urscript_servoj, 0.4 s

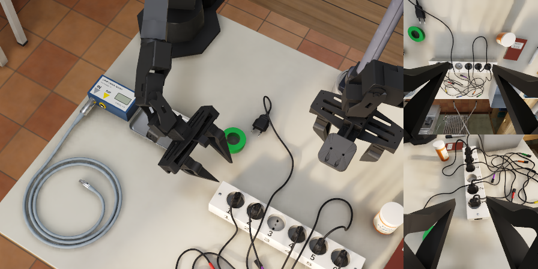R joints 29 12 105 58 54 87, 392 -127 141, -4 76 -65, 100 1 -5, 46. L joints 63 25 48 -3 107 64, 281 58 258, 4 3 -100, -3 100 3, 66. Camera 772 89 1128, -38 -26 -89, -56 83 0
servoj([0.5057, 0.2111, 1.8261, 1.0073, 0.9394, 1.5233]) # right
rq_move(76) # right
servoj([1.1012, 0.4395, 0.8359, -0.0527, 1.8714, 1.1167]) # left
rq_move(0) # left

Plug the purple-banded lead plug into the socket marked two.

halt
